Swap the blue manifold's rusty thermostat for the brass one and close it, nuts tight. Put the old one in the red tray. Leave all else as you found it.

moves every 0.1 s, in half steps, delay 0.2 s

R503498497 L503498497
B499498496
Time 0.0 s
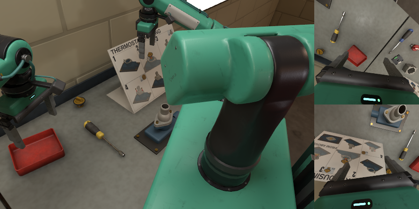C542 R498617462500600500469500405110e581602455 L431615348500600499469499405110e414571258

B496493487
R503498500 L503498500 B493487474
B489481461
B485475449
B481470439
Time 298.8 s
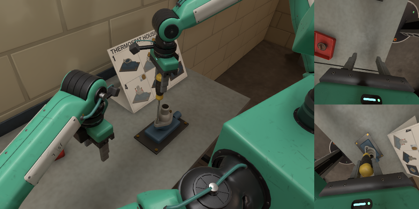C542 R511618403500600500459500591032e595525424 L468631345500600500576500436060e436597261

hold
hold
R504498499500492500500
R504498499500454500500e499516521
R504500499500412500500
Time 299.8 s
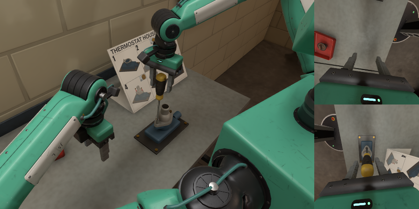C542 R511618403500600500405500531052e595535436 L468631345500600500576500436060e436597260

R503500500500388500500
R503500500501388499500e492542528
R503500500501388499500
R501498499500388500500e492542525
R503498500500386500500
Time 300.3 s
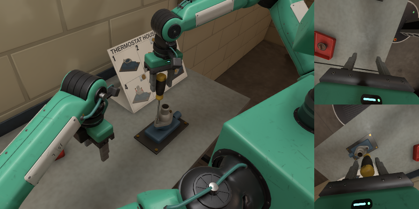C542 R511618403500600501425501434052e593547444 L468631344500600500576500436060e436597260

R504498499500388500500e492540520
R504500499501390499500
R503500497501388499500e490536513
R501500499500386500500
R503498500500386500500e493536513
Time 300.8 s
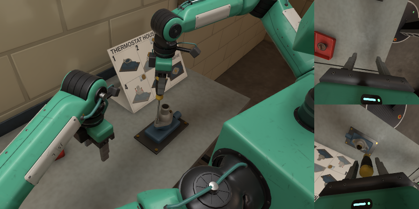C542 R511618403500600501518501402052e592557450 L468631344500600500576500436060e436597260

R504498501500388500500
R504498499501390499500e490532510
R503500497501388499500
R503498497500386500500e490530507
R503500500500388500500
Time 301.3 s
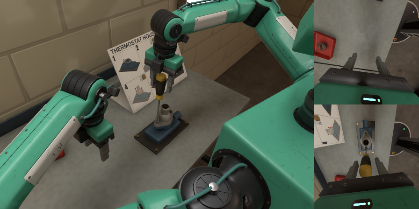C542 R511618403500600501594500465052e590566453 L468631344500600500576500436060e436597260

R503498500500388500500e494526506
R503498500500388500500
R503498500500388500500
R504500499501394499500e492524503
R504500499500432500500
